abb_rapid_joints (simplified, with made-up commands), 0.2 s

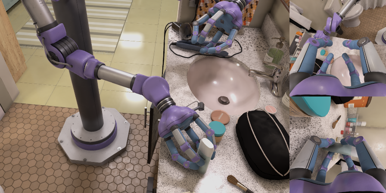R joints 18 2 75 -42 -41 114, 807 -407 49, 83 -48 -29, -18 -72 68, 33, tips 0 -27 178, 26 0 178, 0 26 178, -27 0 178. L joints 52 -8 50 110 -140 64, 667 -50 199, -29 -81 -51, -95 28 10, 51, tips 0 36 179, 36 0 179, 0 -35 178, -36 0 179. Camera 823 -828 674, -32 64 -70, 89 46 2
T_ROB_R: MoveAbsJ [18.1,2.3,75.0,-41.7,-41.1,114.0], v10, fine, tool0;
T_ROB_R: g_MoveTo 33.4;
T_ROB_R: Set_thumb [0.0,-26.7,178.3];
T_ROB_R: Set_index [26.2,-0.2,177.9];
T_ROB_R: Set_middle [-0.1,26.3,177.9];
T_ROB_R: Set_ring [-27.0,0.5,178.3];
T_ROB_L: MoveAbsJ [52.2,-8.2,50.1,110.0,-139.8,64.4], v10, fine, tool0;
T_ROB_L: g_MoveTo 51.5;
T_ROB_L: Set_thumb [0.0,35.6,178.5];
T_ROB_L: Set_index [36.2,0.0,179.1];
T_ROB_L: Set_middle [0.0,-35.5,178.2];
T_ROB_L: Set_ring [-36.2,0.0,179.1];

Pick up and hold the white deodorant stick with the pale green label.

T_ROB_R: g_MoveTo 18.4;
T_ROB_R: Set_thumb [0.0,-22.7,176.8];
T_ROB_R: Set_index [21.2,0.0,175.9];
T_ROB_R: Set_middle [0.0,21.3,175.9];
T_ROB_R: Set_ring [-21.1,0.1,176.1];
T_ROB_L: g_MoveTo 51.9;
T_ROB_L: Set_thumb [0.0,36.1,178.4];
T_ROB_L: Set_index [35.8,0.0,178.4];
T_ROB_L: Set_middle [0.0,-35.9,178.4];
T_ROB_L: Set_ring [-35.9,0.0,178.4];
